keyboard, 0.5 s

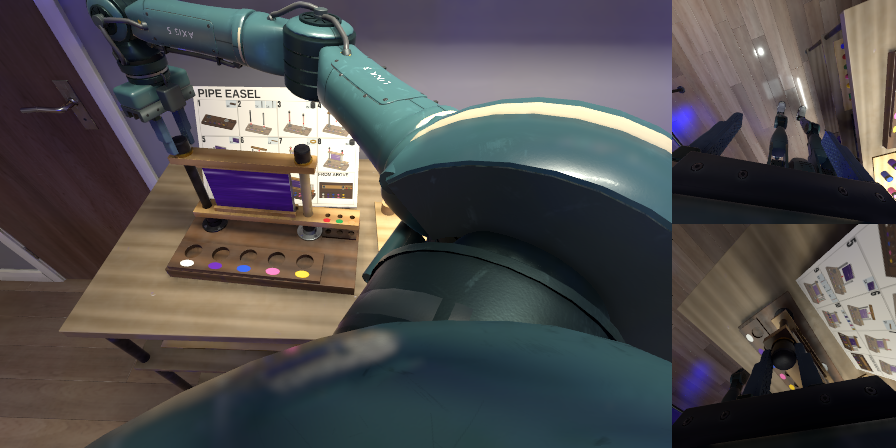R -302 325 503, 1 100 -1, 46 0 89, 31. L -388 254 -33, 0 100 0, 56 0 83, 110. Base. Head -56 48. Camera 590, 0 74 67, 100 0 0

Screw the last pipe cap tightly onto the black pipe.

R> d1 e35 x31
